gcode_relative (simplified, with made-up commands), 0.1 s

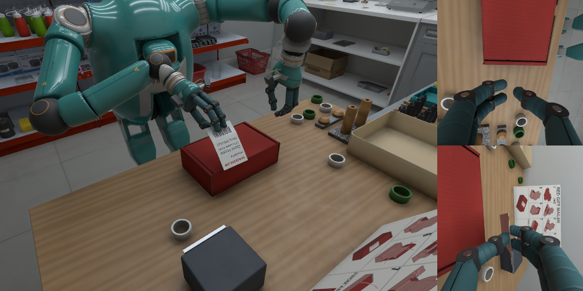R 548 -57 980, 85 21 -48, 49 0 87, 0, tips 0 -7 144, 12 6 146, -12 6 147. L 549 161 960, -17 0 -99, -99 1 17, 9, tips 0 13 145, 12 -13 146, -12 -12 146. Base. Camera 1027 -401 1335, -66 48 -58, 59 80 -2

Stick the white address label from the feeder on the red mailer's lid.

T1 G91 G1 X-12.6 Y14.7 Z0.7 A0.1 B0.4 C0.0 S0.0
T2 G91 G1 X0.0 Y0.0 Z0.0 A0.0 B0.0 C0.0 S8.7
